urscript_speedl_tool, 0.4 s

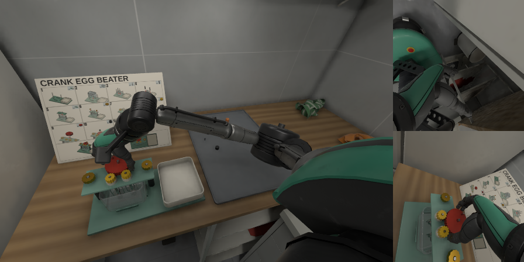R -209 365 285, -3 100 4, -96 -5 27, 71, tips 15 3 124, 24 88 125, 7 89 125, -10 43 56, -22 42 51. L -325 659 -16, 55 -18 81, -6 -98 -18, 96, tips 15 12 123, 21 -106 124, 4 -106 125, -13 -107 122, -28 -104 102. Base. Head -34 36. Camera 1353, 3 64 77, 100 -4 0

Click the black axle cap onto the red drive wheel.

speedl(in_tool([-0.001, 0.001, -0.024, 0.00, 0.00, 0.00]), a=5) # right
rq_move(47) # right
set_thumb([0.000, 0.000, 0.000]) # right
set_index([0.000, 0.004, 0.000]) # right
set_middle([0.000, 0.000, 0.000]) # right
set_ring([0.000, -0.002, 0.010]) # right
set_little([0.001, -0.005, 0.017]) # right
speedl(in_tool([0.000, 0.000, 0.000, 0.00, 0.00, 0.00]), a=5) # left
rq_move(0) # left
set_thumb([0.000, 0.000, 0.000]) # left
set_index([0.000, 0.000, 0.000]) # left
set_middle([0.000, 0.000, 0.000]) # left
set_ring([0.000, 0.000, 0.000]) # left
set_little([0.000, 0.000, 0.000]) # left
set_base([0.000, 0.000, 0.000])
set_head([0.00, 0.00])
